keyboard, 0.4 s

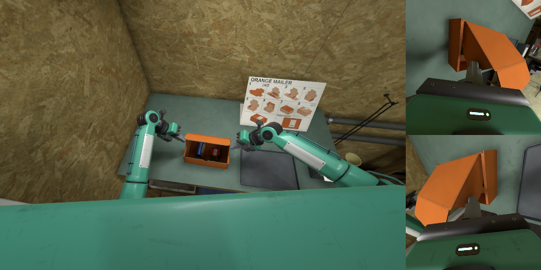R 147 695 368, -60 79 10, 78 61 -14, 0. L -99 691 408, 62 78 0, 78 -62 -13, 0. Base. Head -3 58. Camera 852, 0 85 53, 100 0 0

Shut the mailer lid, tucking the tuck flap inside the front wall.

R> d16 f11 s13 i3 e3 j11 L> a19 r47 w2 i6 q2 j4
